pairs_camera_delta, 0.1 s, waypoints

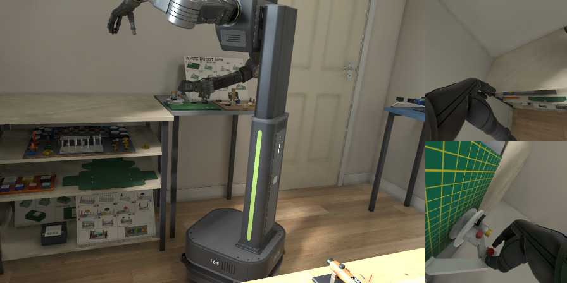R -174 -303 2024, -33 -12 94, -94 3 -33, 10, tips 13 23 105, 12 55 106, 6 36 57, -9 34 51, -18 34 46. L -344 -427 1369, -6 95 29, 86 20 -46, 81, tips 13 10 103, 18 -89 104, 3 -90 105, -11 -90 102, -24 -88 86. Base. Camera 1205, 6 -96 -29

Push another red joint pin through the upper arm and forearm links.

R: position x=-5 y=+3 z=-11 grip=+1 thumb thumb_x=+0 thumb_y=+1 thumb_z=+0 index index_x=+1 index_y=-1 index_z=+0 middle middle_x=+0 middle_y=+0 middle_z=+1 ring ring_x=+0 ring_y=+0 ring_z=+3 little little_x=+0 little_y=+0 little_z=+2 | L: position x=+0 y=+0 z=+0 rotation rx=+0.0 ry=+0.0 rz=+0.1 | base forward=+0 left=+0 turn_left=+0.0
